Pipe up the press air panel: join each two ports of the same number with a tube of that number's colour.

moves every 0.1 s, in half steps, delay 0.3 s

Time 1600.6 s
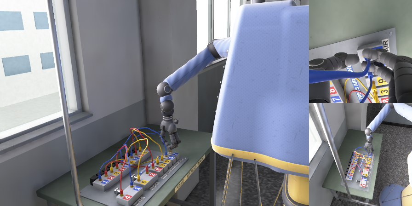C516 R515679627501600503566502425001t500488658i515511660m485511660e596539671

R496496489t500504500i500495500m500495500
R496496489t500504500i500497500
R497496490t500501499i500499499m500498499
R500498492t500504497i500497498m500497498
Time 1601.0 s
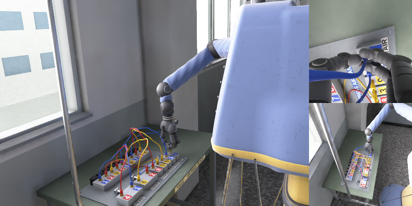C516 R514678625501600503566502425000t500492659i515505660m485506660e595539671

Rt500503497
Rt500500499i500502500m500502500
Rm500502500
Ri500501500
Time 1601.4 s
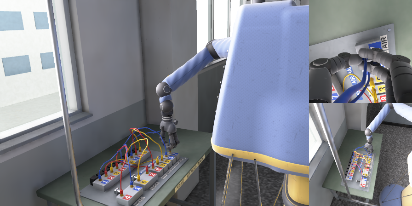C516 R514678623501600503566502425000t500492659i515505660m485504660e594539671

Rt500502499i500499499m500499499
Rt500503499i500498499
Rm500498499
Rt500501500i500499500m500500499
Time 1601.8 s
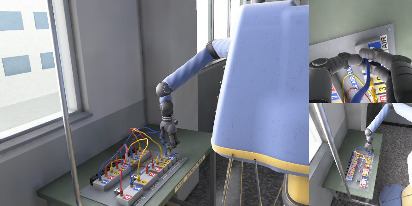C516 R514678623501600503566502425000t500492658i515506660m485506660e594539671

Rt500499500i500501500m500500499
Rt500500499i500500499m500500499
Ri500500499m500499500
Ri500499500
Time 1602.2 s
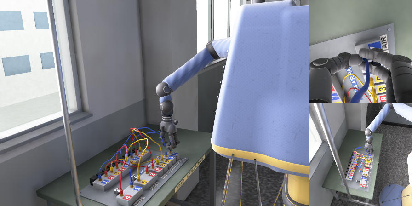C516 R514678623501600503566502425000t500493659i515506660m485506660e594539671

Rt500501500i500499500
hold
hold
hold
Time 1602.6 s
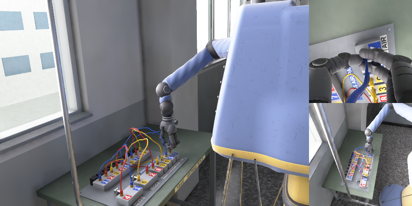C516 R514678623501600503566502425000t500492658i515506659m485506660e594539671

hold
R501496497
R501494496t500499500i500501500m500502500
Rt500496500i500504500m500504500
R502496493t500494500i500506500m500506500
hold
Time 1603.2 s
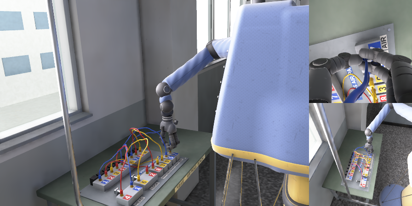C516 R514678623501600503566502425000t500492658i515506660m485506660e594539671

R502496493
R502498493
R503498495
hold
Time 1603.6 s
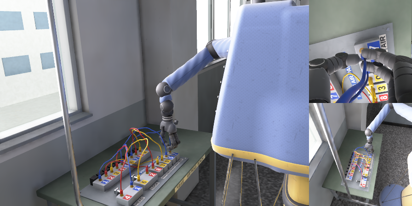C516 R514678623500600503566502425003t500487658i515512660m485512660e594539671

hold
hold
hold
hold
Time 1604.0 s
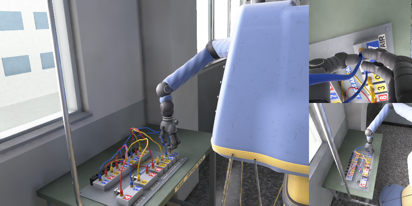C516 R514678622501600503566502425003t500486658i515512660m485512660e594539671

Rt500505500i500495500m500495500
Re498494501
Rt500499500i500501500m500495500
Rt500500499i500500499m500500499
Rt500504498i500498499m500498499
R501496496i500496499m500498499
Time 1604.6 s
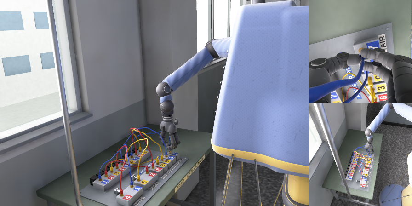C516 R514678622500600503566502425000t500490658i515509660m485508660e594538671

Rm500498499
R499496498t500503499i500497499m500498499
Rt500503499i500497499m500497499
R502498499t500504498i500497499
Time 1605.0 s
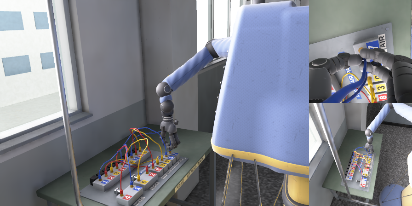C516 R514678622500600503566502425000t500492657i515507659m485507659e594538671

R504498499t500504498i500497499m500497499
Rt500505497i500496498m500496498
hold
Rt500505497i500495498m500495498
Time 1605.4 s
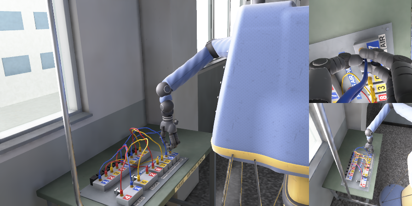C516 R514678623501600503566502425000t500493657i515506659m485506659e594538671

Rt500506497
Rm500495497
Rt500507496i500495497m500495497
hold
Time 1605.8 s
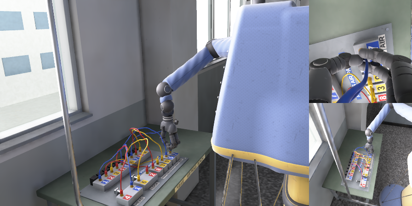C516 R515678623501600503566502425000t500494657i515505659m485505659e594538671

hold
hold
hold
hold
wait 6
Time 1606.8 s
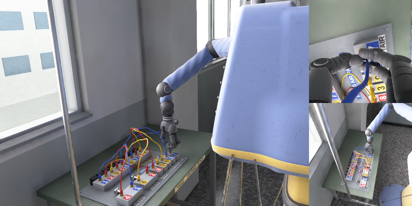C516 R515678623501600503566502425000t500495657i515505659m485505659e594538671

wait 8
R499498498
Rt500503498i500498499m500498499
R499498498t500496500i500503500m500503500
R499498496t500492501i500507501m500507501
R500498494t500493502
R500498492
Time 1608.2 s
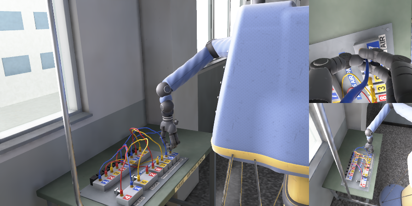C516 R514678623501600503566502425000t500493657i515506659m485506659e594538671

R500498492t500498501i500503501
hold
hold
Ri500501501
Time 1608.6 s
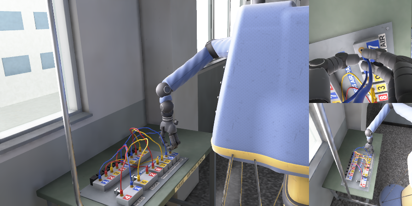C516 R514678622501600503566502425003t500487659i515512660m485512660e593539671

hold
hold
R501496497t500498500i500503501m500503500
R502496499
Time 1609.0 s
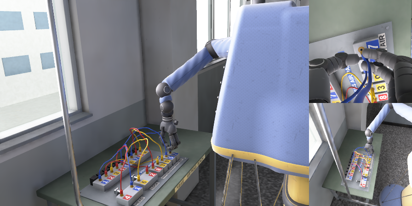C516 R514678622501600503566502425004t500486659i515513660m485512660e593539671

R503496501i500502500m500502500
R503494501i500500499
R503494501i500499499
hold
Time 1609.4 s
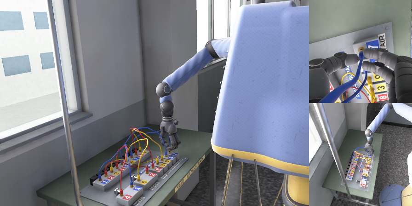C516 R514678622501600503566502425008t500485659i515515661m485514660e594538671

R501498497
R499500496
hold
R501498497
